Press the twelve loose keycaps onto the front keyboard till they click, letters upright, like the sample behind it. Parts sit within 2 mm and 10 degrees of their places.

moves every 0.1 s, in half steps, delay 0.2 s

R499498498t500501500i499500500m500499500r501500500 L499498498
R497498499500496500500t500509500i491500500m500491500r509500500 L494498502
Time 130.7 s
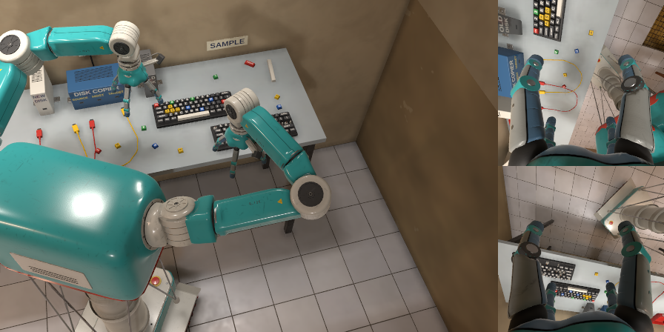C556 R502782447500600499403500525126t500427623i572500623m500572623r428500623e543740389 L425768489499600500597501475126t500573623i573500623m500427623r427500623e355729487

R496500501502492499500t500512500i488500500m500488500r512500500 L488498509
R489506506502480499500t500511500i489500500m500489500r511500500 L467496527499500498500
R480514514500462500500t500508499i490500499m500490499r510500499 L443496549
R473520520500448500500t500506500i490500500m500490500r510500500 L422498567
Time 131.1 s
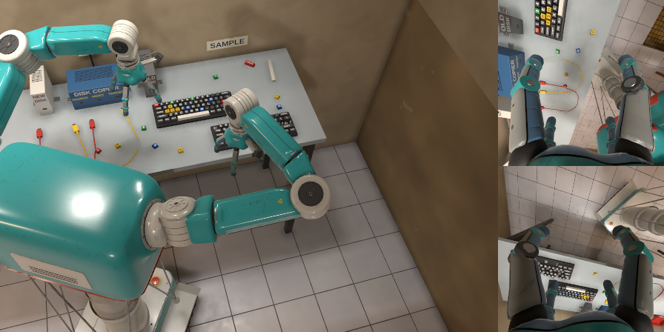C556 R501782447500600500402500520112t500437624i562500624m500562624r438500624e543740390 L423768491500600500597500475126t500573623i573500623m500427623r427500623e353729488

R472522523500440500500t500505500i489500500m500489500r511500500 L412498575
R470524522500436500500t500505500i488500500m500488500r512500500 L409496576
R468524523502436499500t500507500i489500500m500489500r511500500 L408496579
R470524522502436499500t500508500i489500500m500489500r511500500 L408498581
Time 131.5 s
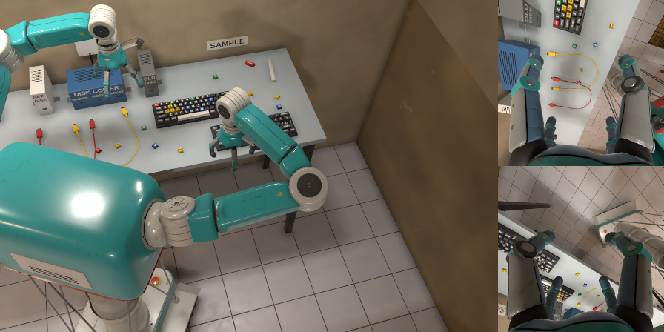C556 R496787452500600499402500480092t500445623i551500623m500551623r449500623e543744397 L406768506500600499597500475126t500573623i573500623m500427623r427500623e340731491

R470524522500436500500t500508500i488500500m500488500r512500500 L408498579
R470524522500436500500t500508500i488500500m500488500r512500500 L411498576
R470524522500438500500t500509500i488500500m500488500r512500500 L412496575503500501500
R470522522500438500500t500512500i487500500m500487500r513500500 L425496564
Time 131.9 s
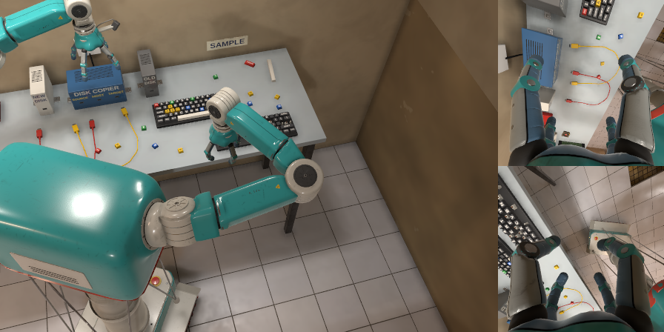C556 R489793457500600500423500436070t500454623i538500624m500538624r462500624e541750407 L386768524500600499597500475126t500573623i573500623m500427623r427500623e326733491

R470522522502436499500t500512500i492500500m500492500r508500500 L441496549
R470524522502436499500t500512500i494500500m500494500r506500500 L462496531
R470524522500436500500t500513500i496500500m500496500r504500500 L482498515
R470522522500436500500t500506498i489500496m500489496r511500496 L493498505
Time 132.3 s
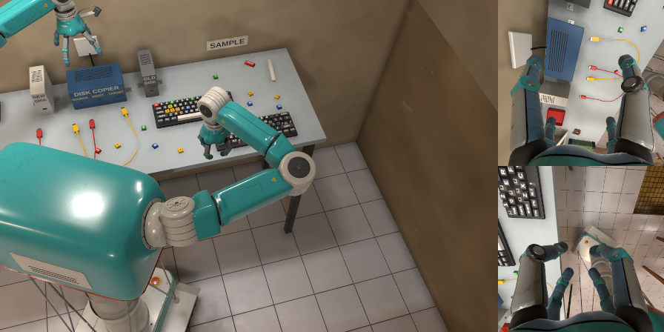C556 R483799463500600500461500408044t500468623i525500624m500525624r475500624e537756416 L371768537500600500597500475126t500573623i573500623m500427623r427500623e320734491

R470522524502436499500t500519491i470500484m500470484r530500484
R470524522502436499500t500506498i492500497m500492497r508500497 L499496498
R470524522500436500500t500515494i484500491m500484491r516500491
R470524522500436500500t500493505i515500507m500514507r485500507
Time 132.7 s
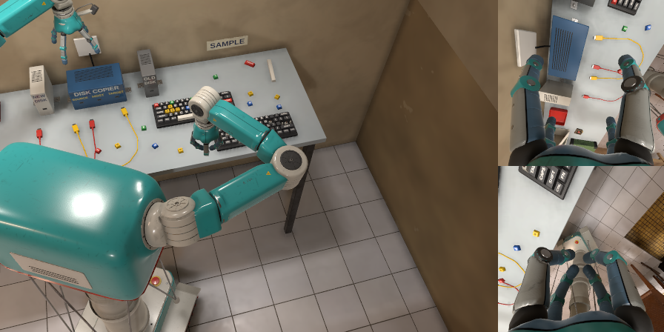C556 R476804468500600500509500400011t500484619i508500617m500508617r492500617e533761423 L370768539500600500597500475126t500573623i573500623m500427623r427500623e320734491

R470522524502438499500m500513506
R470522522502436499500m500513505
R470524522500436500500
R470524522500436500500
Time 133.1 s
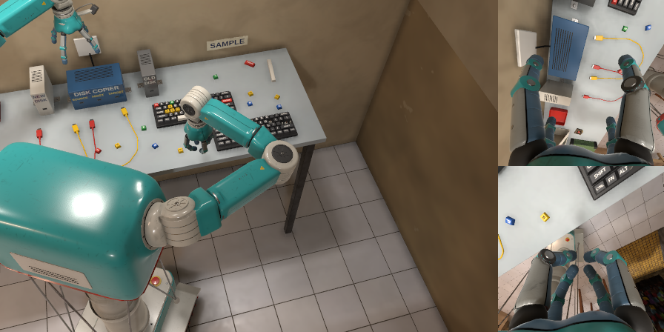C556 R470810474500600500554500416023t500481623i517500622m500517622r483500622e528765430 L370768539500600500597500475126t500573623i573500623m500427623r427500623e320734491

R470524522500436500500
R470524522500436500500
R470522522502436499500
R470522522502436499500
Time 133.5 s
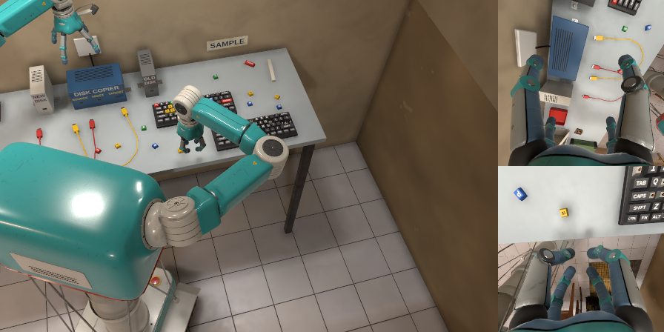C556 R463816479500600499587500451029t500479623i521500623m500521623r479500623e522768436 L370768539500600500597500475126t500573623i573500623m500427623r427500623e320734491

R470522522500436500500
R470524522500438500500
R472522521500440500500
R476518517500448500500
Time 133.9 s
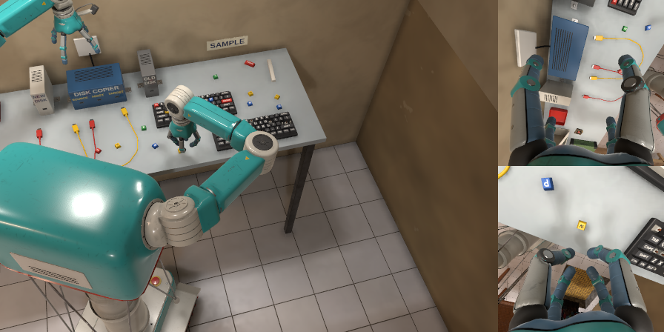C556 R457822484500600499600500497029t500479623i521500623m500521623r479500623e515770441 L370768539500600500597500475126t500573623i573500623m500427623r427500623e320734491

R481512513503460501500
R488508509503472501500
R492502503500486500500
R496498500500494500500
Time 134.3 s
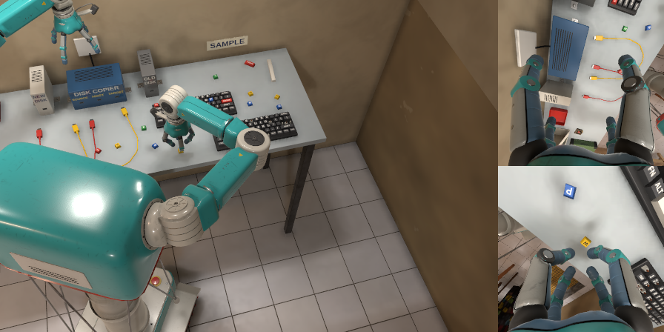C556 R452826488500600500595500532029t500479623i521500623m500521623r479500623e510771445 L370768539500600500597500475126t500573623i573500623m500427623r427500623e320734491

R499498498500498500500
hold
hold
hold
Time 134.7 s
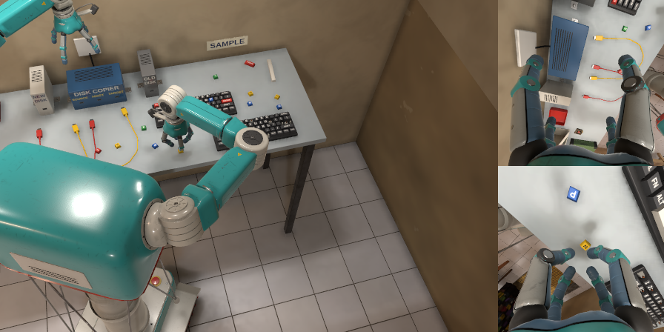C556 R451826489500600500593500536029t500479623i521500623m500521623r479500623e509771446 L370768539500600500597500475126t500573623i573500623m500427623r427500623e320734491

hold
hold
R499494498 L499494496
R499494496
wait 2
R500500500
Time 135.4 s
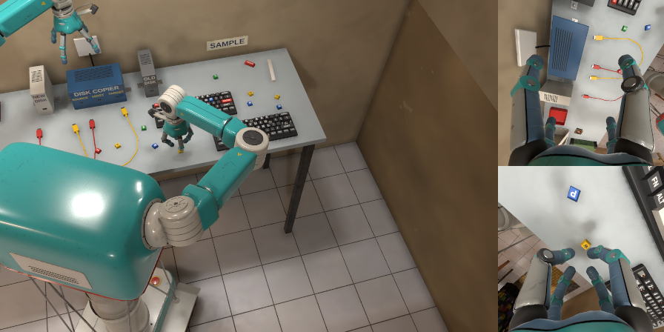C556 R451826489500600500593500536029t500479623i521500623m500521623r479500623e509771446 L370768539500600500597500475126t500573623i573500623m500427623r427500623e319734491

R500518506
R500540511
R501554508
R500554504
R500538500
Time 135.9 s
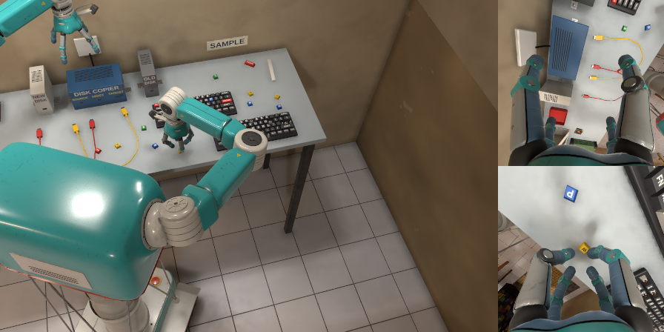C556 R452831490500600500593500536029t500479623i521500623m500521623r479500623e508774446 L370768539500600500597500475126t500573623i573500623m500427623r427500623e319734491

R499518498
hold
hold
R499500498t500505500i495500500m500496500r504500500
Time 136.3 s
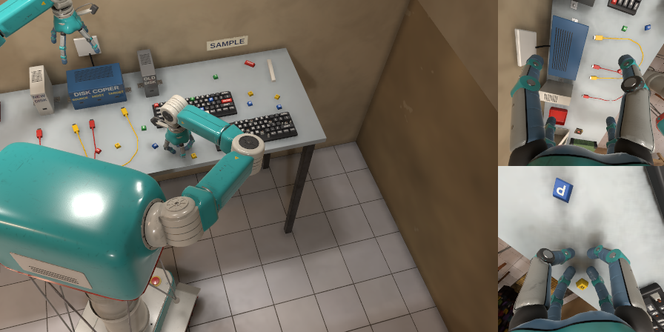C556 R452840491500600500593500536029t500479623i521500623m500521623r479500623e507778445 L370768539500600500597500475126t500573623i573500623m500427623r427500623e319734491

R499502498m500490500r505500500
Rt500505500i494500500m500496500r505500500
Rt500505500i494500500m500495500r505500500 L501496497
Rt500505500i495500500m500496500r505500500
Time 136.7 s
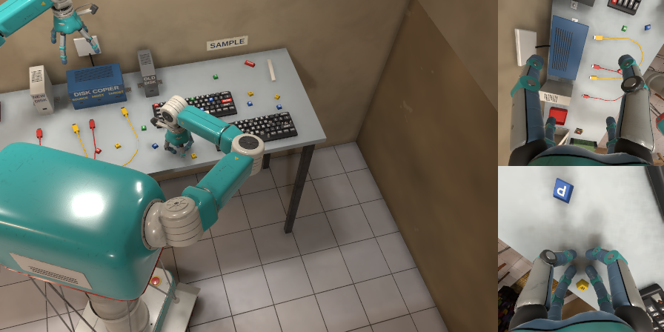C556 R451840491500600500593500536020t500483623i518500623m500517623r482500623e507778445 L369768539500600500597500475126t500573623i573500623m500427623r427500623e319734491

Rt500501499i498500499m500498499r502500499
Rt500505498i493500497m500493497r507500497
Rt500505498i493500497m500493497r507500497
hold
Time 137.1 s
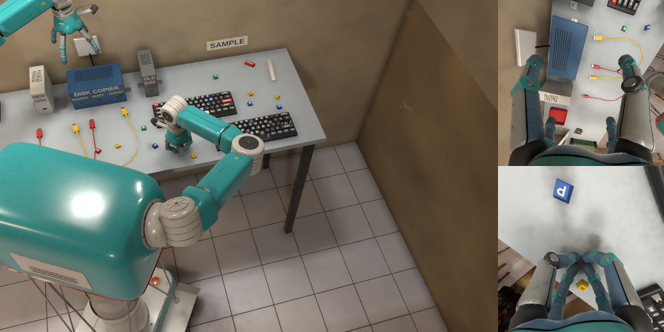C556 R451840491500600500593500536012t500487623i513500623m500513623r486500623e507778445 L370768538500600500597500475126t500573623i573500623m500427623r427500623e320734491

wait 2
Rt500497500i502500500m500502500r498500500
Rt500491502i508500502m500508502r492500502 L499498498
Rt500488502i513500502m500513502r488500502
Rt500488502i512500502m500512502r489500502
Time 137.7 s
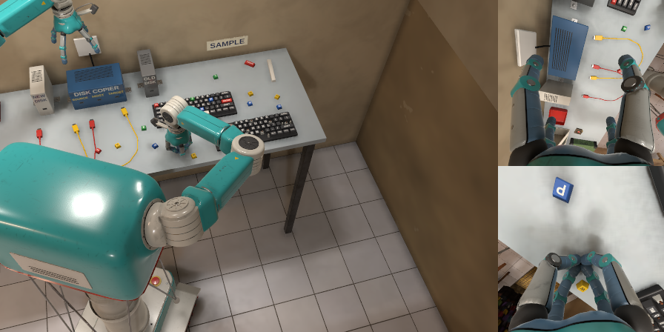C556 R452840491500600500593500536005t500490621i509500621m500509621r491500621e507778445 L370768539500600500597500475126t500573623i573500623m500427623r427500623e320734491

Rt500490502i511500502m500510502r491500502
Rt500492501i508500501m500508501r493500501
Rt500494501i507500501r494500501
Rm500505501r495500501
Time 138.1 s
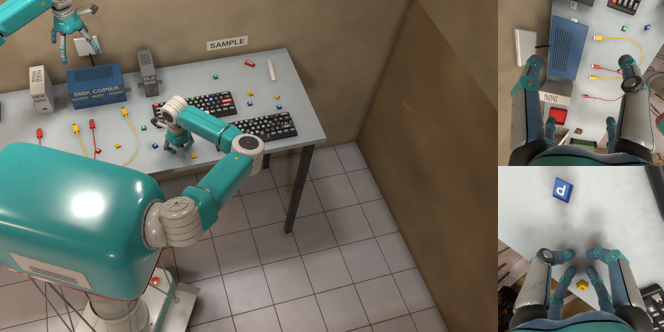C556 R452840491500600500593500536028t500479623i520500623m500520623r480500623e507778445 L370768538500600500597500475126t500573623i573500623m500427623r427500623e319734491

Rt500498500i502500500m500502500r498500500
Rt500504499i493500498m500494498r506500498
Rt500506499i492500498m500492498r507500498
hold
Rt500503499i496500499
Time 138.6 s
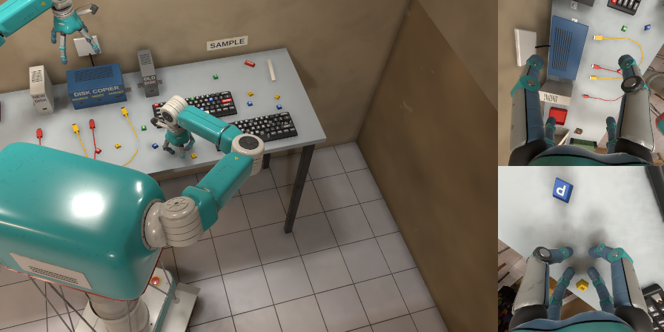C556 R451840491500600500593500536034t500476623i523500623m500523623r478500622e507778445 L370768538500600500597500475126t500573623i573500623m500427623r427500623e319734491

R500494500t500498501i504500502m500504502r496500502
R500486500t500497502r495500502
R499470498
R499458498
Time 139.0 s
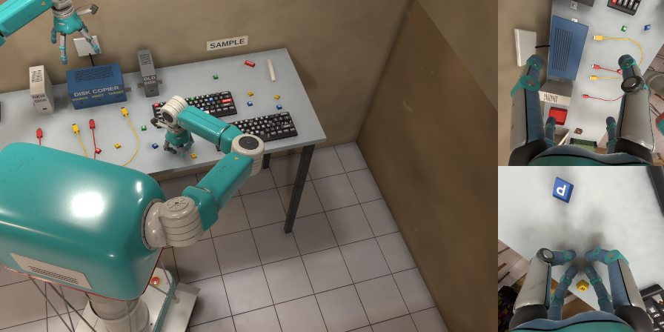C556 R452840491500600500593500536023t500481622i517500621m500517621r483500621e507778445 L370768539500600500597500475126t500573623i573500623m500427623r427500623e319734491

R499456498
R499462498m500501500
R499476498
R499486498
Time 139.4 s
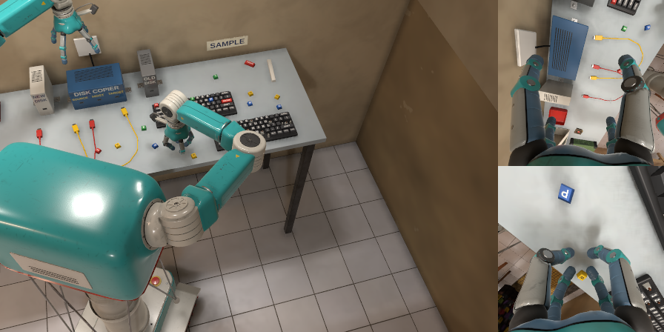C556 R451833491500600500593500536030t500478624i521500623m500521623r479500623e508774446 L370768538500600500597500475126t500573623i573500623m500427623r427500623e319734491

hold
hold
hold
hold
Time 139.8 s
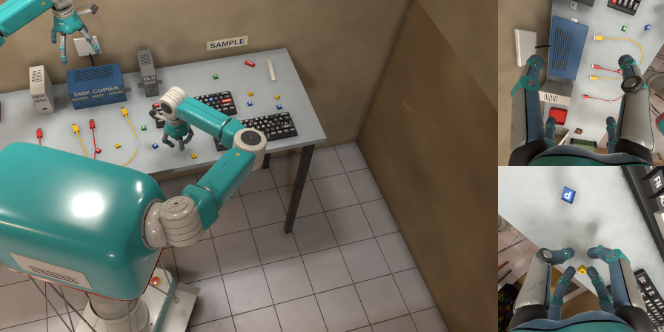C556 R451830491500600500593500536030t500478624i522500623m500522623r479500623e508773446 L370768539500600500597500475126t500573623i573500623m500427623r427500623e319734491

hold
Rt500493499i507500500m500507500r493500500
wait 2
Rt500498500
Rr498500500
hold
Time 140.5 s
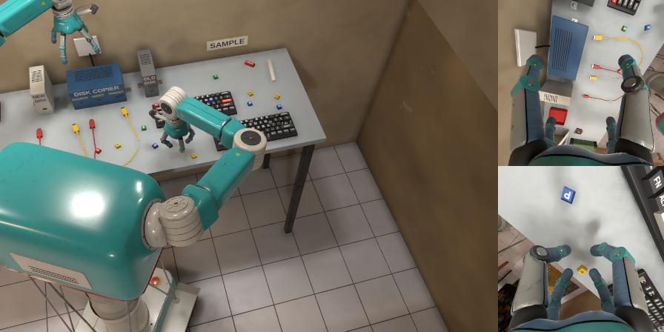C556 R451830491500600500593500536044t500471623i528500623m500528623r472500623e508773446 L370768539500600500597500475126t500573623i573500623m500427623r427500623e319734491

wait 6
R508496497500498500500
R516496492
R531496486500496500500
R544496482500494500500
R546498481500494500500
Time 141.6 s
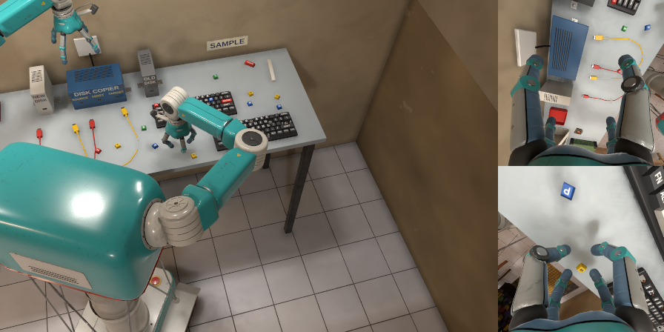C556 R453830490500600500593500537044t500471623i528500623m500529623r471500623e510773445 L370768539500600500597500475126t500573623i573500623m500427623r427500623e319734491

R538498482500494500500
R524496489
R512496493
R505498496
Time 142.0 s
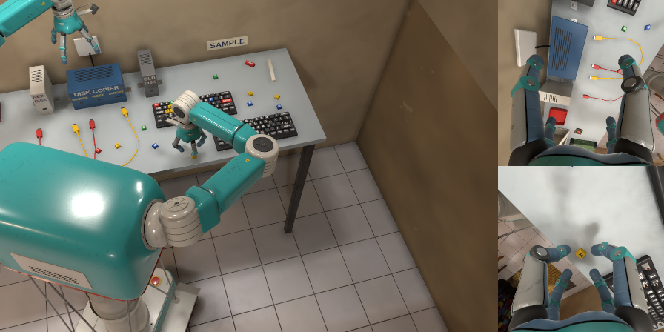C556 R462830486500600500591500541044t500471623i528500623m500529623r471500623e517772440 L370768538500600500597500475126t500573623i573500623m500427623r427500623e319734491

hold
hold
hold
R499520496t500508500i491500500m500492500r508500500
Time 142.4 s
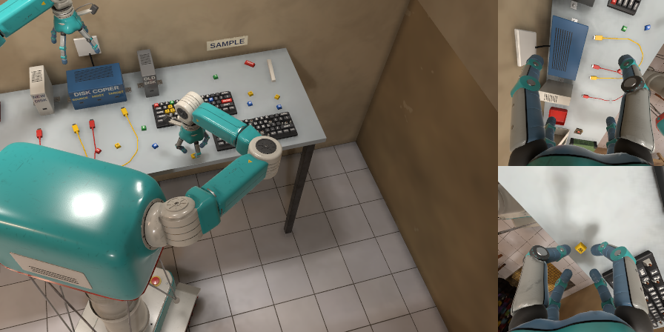C556 R464830486500600500591500542044t500471623i528500623m500529623r471500623e518771438 L370768539500600500597500475126t500573623i573500623m500427623r427500623e319734491

R499540496t500512500i487500500m500488500r511500500
R499546498t500512500i487500500m500488500r512500500
R499538498t500511500m500488500r512500500
R499526498t500505500i493500500m500494500r505500500
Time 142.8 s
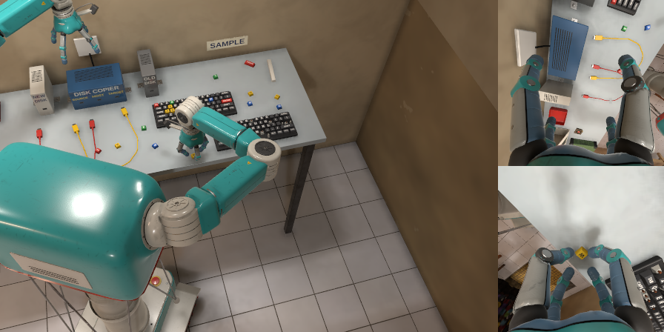C556 R464835486500600500591500542028t500480623i521500624m500521624r478500623e518774438 L370768539500600500597500475126t500573623i573500623m500427623r427500623e319734491

R499510498t500504500m500495500r505500500
R501506497t500503499i494500498m500495498r505500498
Rt500505497i492500496m500493496r507500496
Rr506500497
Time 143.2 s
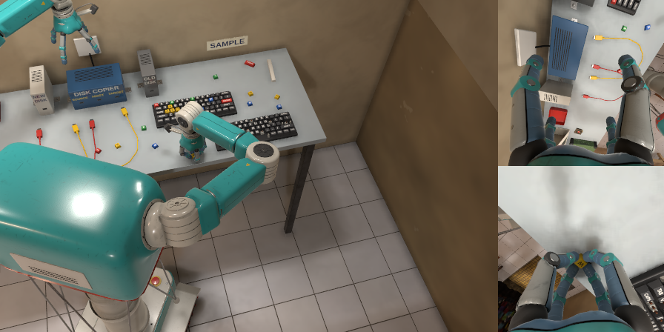C556 R464840486500600500591500541013t500487623i513500624m500513624r486500623e517777438 L370768538500600500597500475126t500573623i573500623m500427623r427500623e319734491

Rt500504498i494500497m500494497r505500498
hold
Rt500503499r504500498
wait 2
R500484496
R501462497
R503446501500506500500t500504498
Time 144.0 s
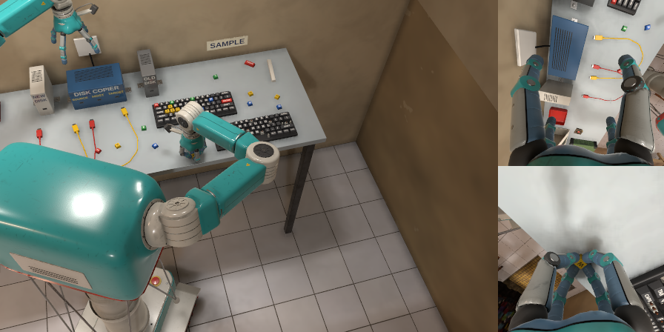C556 R464840486500600500591500542011t500488623i512500623m500512622r487500622e517777438 L370768538500600500597500475126t500573623i573500623m500427623r427500623e319734491

R503448503500516500500
R512466508500538500500
R519484516500558500500
R522494520500572500500
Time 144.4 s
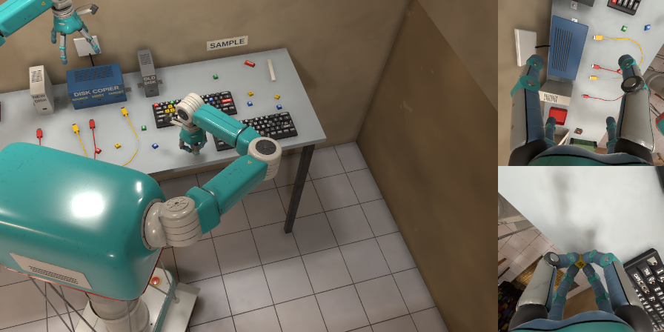C556 R465830486500600500594500533011t500488623i512500623m500512622r487500622e518772438 L370768538500600500597500475126t500573623i573500623m500427623r427500623e319734491

R523496521500580500500
R525498521500582500500
R525498521500582500500
R525496523502582499500
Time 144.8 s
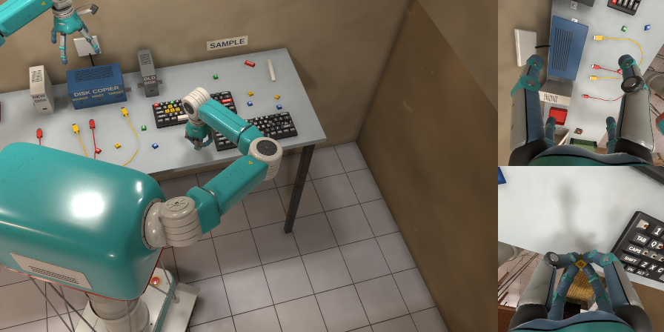C556 R470830491500600499598500478011t500488623i512500623m500512622r487500622e519772438 L370768539500600500597500475126t500573623i573500623m500427623r427500623e319734491

R525496523502584499500
R525498523500584500500
R525498523500582500500
R525498521500582500500
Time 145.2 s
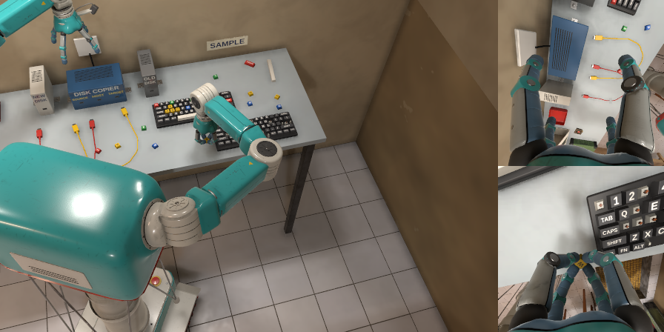C556 R475829496500600500566500425011t500488623i512500623m500512622r487500622e518773438 L370768539500600500597500475126t500573623i573500623m500427623r427500623e319734491

R525498521502582499500
R525496521502582499500
R525496523501582502500
R525498523501582502500
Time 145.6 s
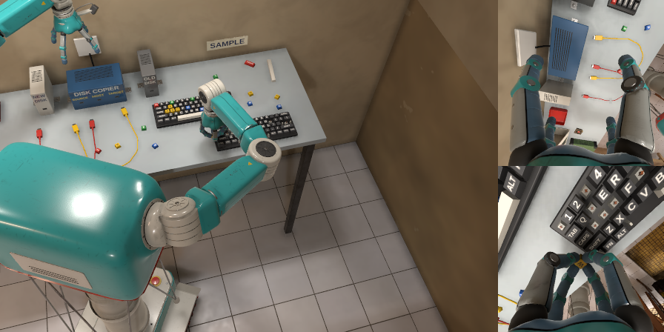C556 R481830501500600500510500400011t500488623i512500623m500512622r487500622e517774439 L370768539500600500597500475126t500573623i573500623m500427623r427500623e319734491

R525498523500582500500
R525496521500582500500
R523496521502582499500
R523498521502580499500
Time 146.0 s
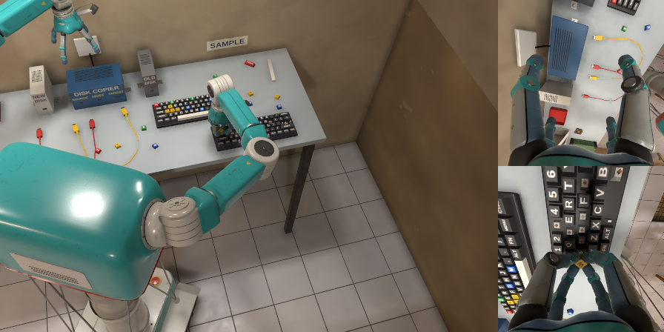C556 R487830506500600500449500414011t500488623i512500623m500512622r487500622e516775440 L370768539500600500597500475126t500573623i573500623m500427623r427500623e319734491

R522496520500574500500
R519496516500560500500
R513498512500546500500
R508498505500528500500
